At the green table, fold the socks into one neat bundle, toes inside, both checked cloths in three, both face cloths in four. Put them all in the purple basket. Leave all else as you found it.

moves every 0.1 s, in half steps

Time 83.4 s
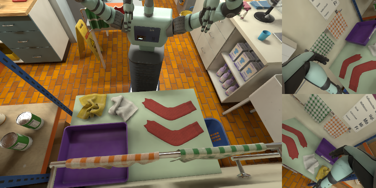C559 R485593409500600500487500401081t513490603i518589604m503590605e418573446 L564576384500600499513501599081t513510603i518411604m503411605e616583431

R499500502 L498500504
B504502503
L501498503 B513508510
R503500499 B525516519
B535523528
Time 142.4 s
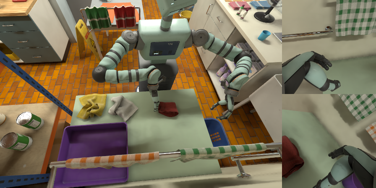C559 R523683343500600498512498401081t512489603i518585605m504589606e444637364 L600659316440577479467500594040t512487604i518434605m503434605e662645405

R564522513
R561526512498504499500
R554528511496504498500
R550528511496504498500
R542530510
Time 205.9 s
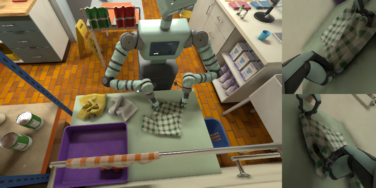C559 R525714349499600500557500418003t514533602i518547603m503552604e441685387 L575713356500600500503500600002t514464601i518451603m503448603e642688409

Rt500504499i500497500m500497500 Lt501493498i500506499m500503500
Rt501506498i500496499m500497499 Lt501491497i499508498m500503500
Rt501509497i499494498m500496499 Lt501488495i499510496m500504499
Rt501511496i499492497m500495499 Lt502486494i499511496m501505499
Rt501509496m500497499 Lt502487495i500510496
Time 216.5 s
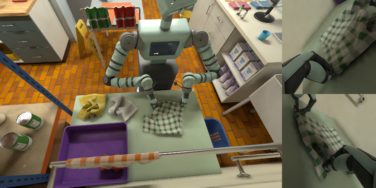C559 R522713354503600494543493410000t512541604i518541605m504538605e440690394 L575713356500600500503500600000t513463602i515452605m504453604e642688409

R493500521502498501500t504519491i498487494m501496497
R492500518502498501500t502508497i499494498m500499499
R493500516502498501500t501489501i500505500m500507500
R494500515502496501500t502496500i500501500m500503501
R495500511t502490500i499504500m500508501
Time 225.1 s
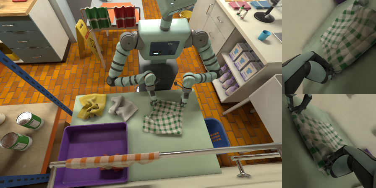C559 R523713360502600493524493403000t511538602i516548605m503546604e446695395 L575713356500600500503500600000t513463602i515452605m504453604e642688409

hold
R501498498 L499498502
R501488487t504520490 L500488500497502501500
R500478480t504520489i495488494m501492497 L501480498496504500500
R501474478 L501476498496506500500
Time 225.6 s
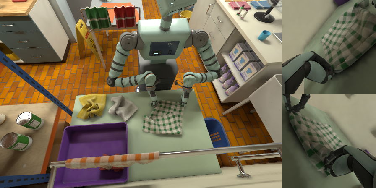C559 R523711357502600493524493403000t512540602i522544604m503547604e447694393 L575711355500600498504502600000t513463602i515452605m504453604e642687408

R503472479t504520489 L501474498496506500500
R503472479 L502472496496504500500
R503470479i495487494e509484475 L502470496496504500500
R500466480 L500470496496504500500
R499466482i495488494 L501468494495504502500
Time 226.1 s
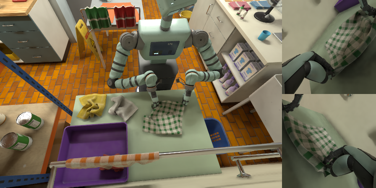C559 R524703351502600493524493403000t512540602i523542603m503547605e449690387 L576703354500600494509506599000t513463602i515452605m504453604e644684406

R501464483497498497500m501491496 L501464494494504504500
R501460483496498494500 L501462492495502507500
R501456483494498493500 L501458487495502507500
R501454483494498493500 L502456486493502506500
R499452482494498493500 L502454486495502507500
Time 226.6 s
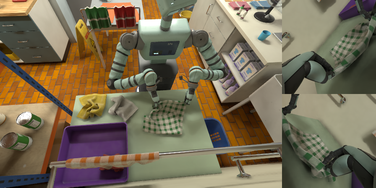C559 R524692345507599490526489404000t512540602i523542603m504547605e450686382 L576692350494599489511512599000t513463602i515452605m504453604e646679403

R499450482494498493500 L501450483495502507500
R501448483497498492500 L502448481493502506500
R501446483497498492500 L502446481495502507500
R500446485494498493500 L504444482495502507500
R499446487494498493500 L503444484493502506500
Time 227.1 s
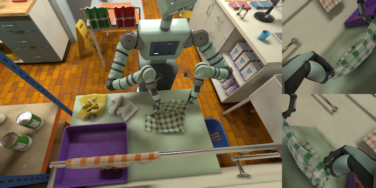C559 R525677340514598486527483405000t512540602i523542603m504547605e451679376 L577677344488598484512517598000t513463602i515451605m504454604e647672398

R499446487494498493500i494490495 L500444485493502506500
R499444488495498491500 L502444486495502507500
R499446493497498492500 L503446488495502507500
R500448496496496494500t504521489 L501446492495502507500
R500448496494498493500 L500448496494502508500e501482487
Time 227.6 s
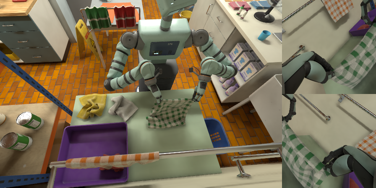C559 R525662336521596483528477407000t512540602i523542603m504547605e450671371 L577662340482596480513522597000t513463602i515451605m504454604e649663393

R498448499495498491500 L501448498492502508500e500484489
R499448502497498492500m500490495 L500448500495502507500e502476490
R498446504497500492500 L499446502497502507500t503479489e502468490
R498444505499500493500 L500444504497500507500e504468491
R498442505499498493500i493489494 L501442507497500507500e505466489
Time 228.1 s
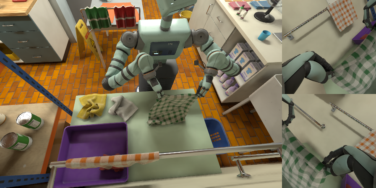C559 R525647336528594480527472408000t512540602i523542604m503547605e450662366 L577647340475594476513528595000t513462602i515451605m504454604e649656390

R499440506499498493500 L501440507497500507500e504462491
R499438506498500490500 L499440506499502508500e502462490
R499438508498500490500 L499436508497502507500e501458492
R498440510499498493500 L500438511497500507500e501462492
R498438510499498493500 L500438509497500507500
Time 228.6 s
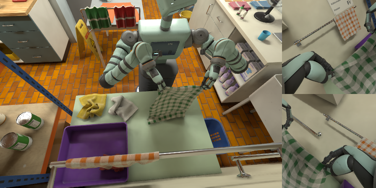C559 R525630338536591480526469408000t512540602i523542604m503547605e450649362 L577630342468591474512531594000t513462602i515451605m504454604e650644388

R499440508498500490500e501460492 L500440509497500507500
R499442508498500490500e503464493 L500442509497502507500
R498444510499498493500e502464495 L500446509496502509500
R496448509499498493500e502468496 L499448508496500509500
R498454510497500492500e503474497 L499452508497500507500
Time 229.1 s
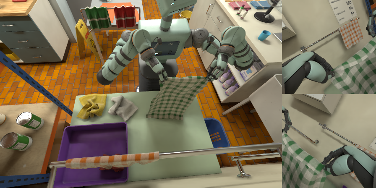C559 R524614339543588479524466409000t512540602i523542604m503547605e450638361 L577614343461588472510534593000t513462602i515451605m504454604e650635386

R499458508498500490500 L500458509497502507500
R499462506498500490500 L501462507497502507500
R498470505499500493500 L499470506497500507500m500506497
R498476505499498493500 L499476506499500508500
R498484505497498492500 L500484504499500508500
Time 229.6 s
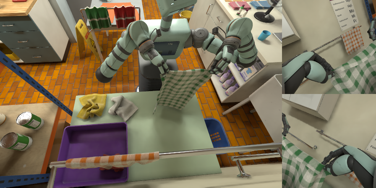C559 R524605340549584478522464409000t512540602i523542604m503547605e450633360 L577605344455584471508537593000t513462602i515451605m504454604e650630386

R498490504497500492500 L500490504497500507500
hold
hold
hold
hold
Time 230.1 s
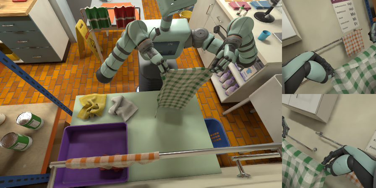C559 R524603341552582477521461410000t512540602i523542604m503547605e450634360 L577604345452582470507538592000t513462602i515451605m504454604e650631386

hold
hold
hold
hold
hold
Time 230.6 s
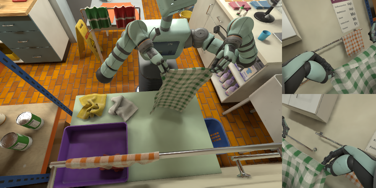C559 R524603341552582477521461410000t512540602i523542604m503547605e450634360 L577604345452582470507538592000t513462602i515451605m504454604e650631386

hold
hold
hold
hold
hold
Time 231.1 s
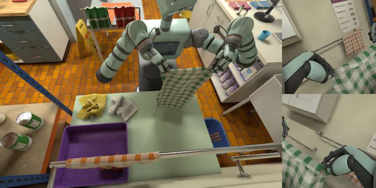C559 R524603341552582477521461410000t512540602i523542604m503547605e450634360 L577604345452582470507538592000t513462602i515451605m504454604e650631386

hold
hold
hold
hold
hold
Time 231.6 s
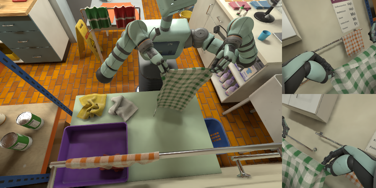C559 R524603341552582477521461410000t512540602i523542604m503547605e450634360 L577604345452582470507538592000t513462602i515451605m504454604e650631386

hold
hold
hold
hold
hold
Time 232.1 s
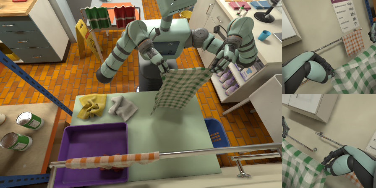C559 R524603341552582477521461410000t512540602i523542604m503547605e450634360 L577604345452582470507538592000t513462602i515451605m504454604e650631386

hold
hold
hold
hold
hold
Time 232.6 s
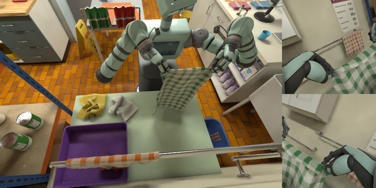C559 R524603341552582477521461410000t512540602i523542604m503547605e450634360 L577604345452582470507538592000t513462602i515451605m504454604e650631386

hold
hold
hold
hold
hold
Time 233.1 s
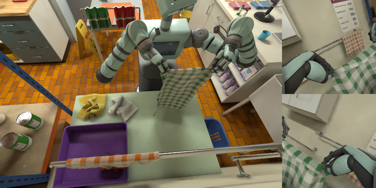C559 R524603341552582477521461410000t512540602i523542604m503547605e450634360 L577604345452582470507538592000t513462602i515451605m504454604e650631386

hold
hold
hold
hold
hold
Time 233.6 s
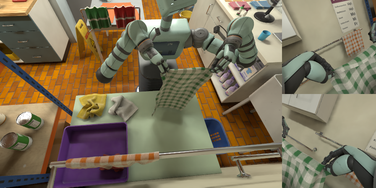C559 R524603341552582477521461410000t512540602i523542604m503547605e450634360 L577604345452582470507538592000t513462602i515451605m504454604e650631386

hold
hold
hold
R497498521504494502500 L498498519503506499500
R497498536505488504500e492490503 L495498535505512498500e506496507
R497498540505486504500e492490503 L495498541506514496500e506496507
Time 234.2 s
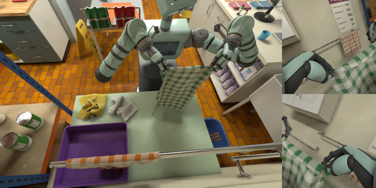C559 R524603344552583481525463410000t512540602i523542604m503547605e449633361 L576604348451583473511536592000t513462602i515451605m504454604e651630387

R498500539507486503500e489488504 L496500538508514497500e507494510
R496500533507488503500e491488505 L496500533508514497500e508492508
R497500531507488505500e492490503 L497498531508512497500e506492507
R498500530507486505500 L498498530508512497500
R497498527507486503500 L497500527507514499500
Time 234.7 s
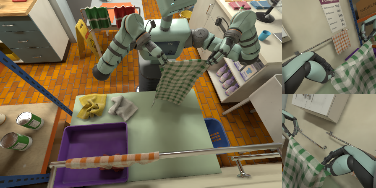C559 R524604354550586492538470412000t512540602i523542603m503547605e447630362 L576604358451586485524529593000t513462602i515451605m504454603e652628390

R498500523507486503500 L497500523507514499500
R498502519507486503500 L498500519506514496500
R498502514507486505500 L500500515506514496500
R499500513507488505500 L499502513508514497500
R500500509507488503500 L498502510508512497500
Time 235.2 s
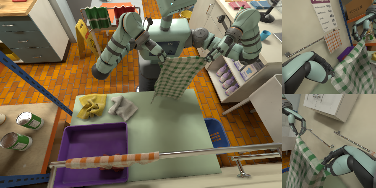C559 R523604359547588505550478416000t512540602i523542603m503547605e446629362 L575604362453588498537522590000t513462602i515451605m504454603e653628390

R499502506505488502500 L498502505505512498500
R500506504504492502500 L498504504503508499500
R501508503 L499506502503502499500
R499510502e505512498 L501510503
R499512502e505516498 L499514502
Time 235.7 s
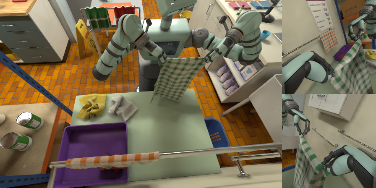C559 R523606359546588510555481419000t512540602i523542603m503547605e447631362 L575606363454589503542519589000t513462602i515451605m504454603e653629390

R500520491e505524498 L500520491
R502526477e508534497 L502526477
R503530464e513540495 L503530464e487540485
R504528456e518542495 L503528458e484540482
R502524455497504501500e519536496 L503524458496496498500
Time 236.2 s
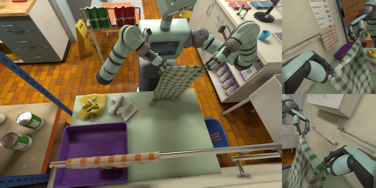C559 R524613351546588511555481419000t512540602i523542603m503547605e450641361 L576613355454589504542518589000t513462602i515451605m504454603e650637387

R503516460496508500500e517526497 L503516460494492499500
R504512462494510499500e517522497 L502512461496490500500
R503512460494510499500e521522496 L503510460496490500500
R502510457494510499500e521520496 L502510455494490499500
R503508458494510499500e521518496 L502510455494490499500
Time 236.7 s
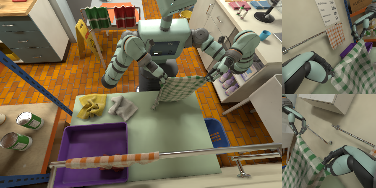C559 R525617339546589503548477415000t512540602i523542603m503547605e455647360 L577617342454589496535522591000t513462602i515451605m504454603e646643383

R503508458496510500500e523518497 L503508458494490499500
R503508458496510500500 L503506458494490499500
R503508460494510499500 L503508460494490499500
R503510460494510499500 L502510461494490499500
R504510462494510499500 L502512461494490499500
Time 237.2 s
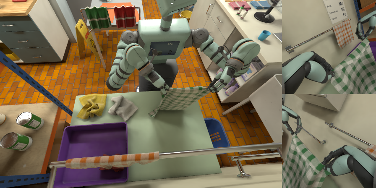C559 R526620326546589495540474412000t512540602i523542603m503547605e461651359 L578620330455589488527527593000t513462602i515451605m504454603e642646380

R503512464494510499500e527522499 L503512464494490499500
R504516467495508502500e527522499 L501514468495492496500
R503518469496508505500e520516500 L501518468498492495500
R502522470496508505500e516514503 L500522470498492495500
R502526470496508505500e515518505 L500526471496492494500
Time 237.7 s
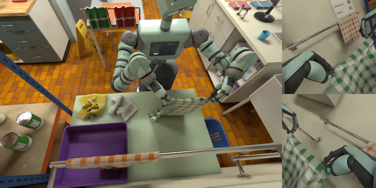C559 R526624316544589489535472411000t512540602i523542604m503547605e466656359 L578624320459589482521528594000t513462602i515451605m504454603e637650378

R504528471497508507500e515518505 L501528472496492494500
R503532473497508507500e514520504 L501532472498494495500
R503534473496508505500 L501534472499494493500
R503536473496508505500 L500536471497492492500e482524496
R502536475498506505500 L501536474496492494500e481526498
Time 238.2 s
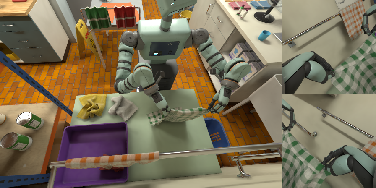C559 R527634307537591482529471409000t512540602i523542604m503547605e470662361 L579634310466591477516529594000t513462602i515451605m504454603e633656377

R502538477498506505500 L500538476498492495500
R502538477497508507500 L502540477499492493500
R502538475497508507500 L502540477499494493500
R502540477496508505500 L502538477496494494500
R503540479496506505500 L499538478496492494500
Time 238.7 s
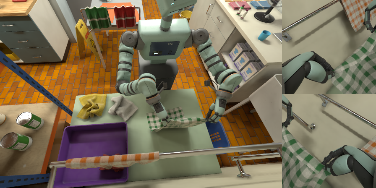C559 R528646299530593478525470408000t512540602i523542604m503547605e471667363 L580646303473593474511530595000t513462602i515451605m504454603e630662378

R503538479499506506500 L498540479499492493500
R503538479499506506500 L501540478501494494500
R503540479499506506500 L501540478502494495500
R503542479501506507500 L500540480502494495500
R502542481501506507500 L500542480501494494500
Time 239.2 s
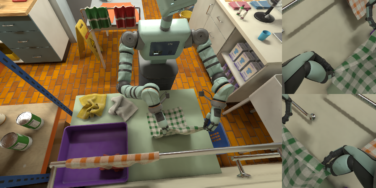C559 R528657292523595477522472406000t512540602i523542604m503547605e472670364 L580657296480594474507528596000t513462602i515451605m504454603e627665378

R501544483501506507500 L501544483501494494500
R501544483499506506500 L501544483503494493500
R504544482499506506500 L499546482503494493500
R503546484502506505500 L499546482501494494500
R503548484502506505500 L500548485501496494500
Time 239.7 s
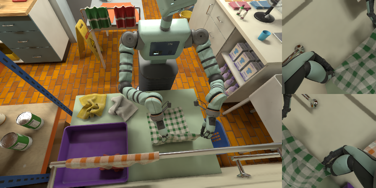C559 R529670287516596477518475405000t512540602i523542604m503547605e474672365 L580671290488596475503526597000t513462602i515451605m504454603e624669378

R500548485499506506500 L500548485502496495500
R499546487499504506500 L499544487502494495500
R501528494500502504500 L501526494
L500508500
R501498503
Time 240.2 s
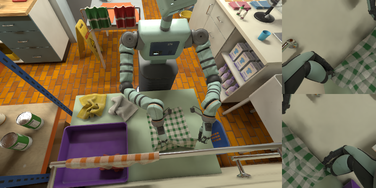C559 R529680284511597477516476404000t512540602i523542604m503547605e475674366 L580680287492597476501524597000t513462602i515451605m504454603e621671378

hold
hold
hold
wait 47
R500506470 L502506477499496497500
R503512440499498502500 L505512454499492497500
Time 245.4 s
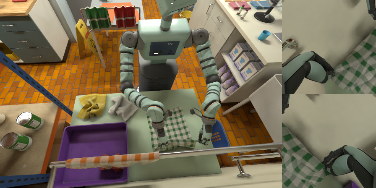C559 R529681279511597477516476404000t512540602i523542604m503547605e476672365 L581681284494597476500524597000t513462602i515451605m504454603e620670377

R503514438499496502500 L505514454499492497500
R500512450499496502500 L503514464499492497500
R498510464 L502512475499492497500
R498512475497498501500 L501510483499492497500
R497512483497496503500 L500512491499492497500
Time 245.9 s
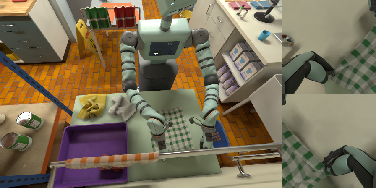C559 R529685267510597478520476405000t512540602i523542604m503547605e482663361 L582685275498597476493524597000t513462602i515451605m504454603e614666373

R497514492498496504500 L499512497499492497500
R497512507503500503500 L496512509503494497500
R497510523505502504500 L495512522508496497500
R496512533506502507500 L494512532508498497500
R494514539508502508500 L494514539508498497500
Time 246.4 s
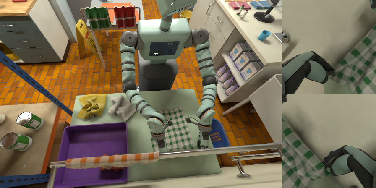C559 R528689271505598481521481404000t512540602i523542604m503547605e481665362 L581689280501598481489519598000t513462602i515451605m504454603e613669374

R494516539507502503500 L494516539508498497500
R495518537508500501500 L495518537507500499500
R495518537506500501500 L493518536506500501500
R495520537505502502500 L493520536506498501500
R493522536505502502500 L493522536506498501500
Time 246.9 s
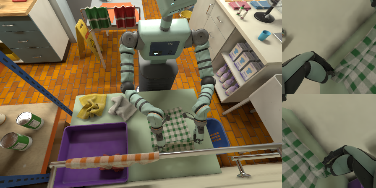C559 R527694282503599487520486403000t512540602i523542604m503547605e477674366 L579694290502599486488514598000t513462602i515451605m504454603e614676378

R494522534506500501500 L494522534506500501500
R495522531506500501500 L494522532506500501500
R496524529506502501500 L495524531506498501500
R496524529506500501500 L495524526506498501500
R495524526505500502500 L496524524506500501500
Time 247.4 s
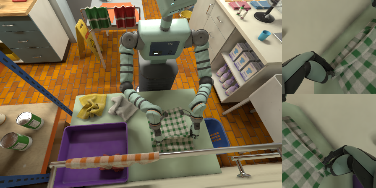C559 R525701290502600492520492402000t512540602i523542604m503547605e475680371 L578701298501600492487508599000t513462602i515451605m504454603e615682383

R494526524505500502500 L496524524506500501500
R497524523506500501500 L496526524506500501500
R497526523506500501500e492510508 L497526523506500501500
R497526521506500501500 L497526521506500501500
R496528518506500501500 L496526518505500502500
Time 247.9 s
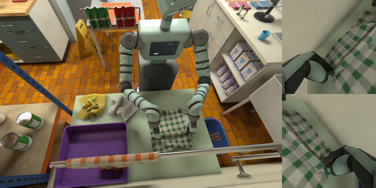C559 R524709296501600498520498402000t512540602i523542604m503547605e473684374 L577709304501600498487502599000t513462602i515451605m504454603e615686387

R497526516505500502500 L497526516505500502500
R500514511 L500516511
Lm500506498
R499502502
hold
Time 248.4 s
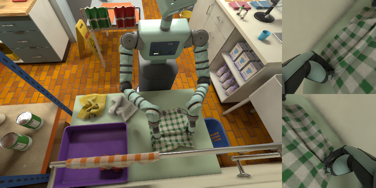C559 R524712297500600500520500402000t512540602i523542604m503547605e473686375 L577712306500600500487500599000t513463603i515452605m503455604e615688388

hold
hold
hold
hold
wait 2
R503476479495500498500 L502476486495502498500
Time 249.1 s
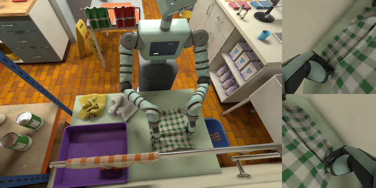C559 R524711297500600499520499402000t512540602i523542604m503547605e473686375 L577711305500600499487501599000t513463603i515452605m503455604e615688388

R503454458490498498500 L506454468490502498500e504472476
R504448451488498497500 L506450461489500500500e505468474
R506452452488498497500 L506454461487500499500
R508458453488498497500 L506456461486502498500
R506464452486500496500 L507462459487502499500
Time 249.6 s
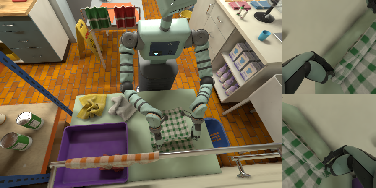C559 R526699282503599489521489403000t512540602i523542604m503547605e476677368 L578699294501599488489512599000t513462603i515452605m503455604e615680382

R507470450486500496500 L509468456487502499500
R508474447488498497500 L509470449487500501500
R508476442488498497500 L512472444488500501500
R509478440487500494500 L511474441488502501500
R509482445487500494500 L510476443487502501500
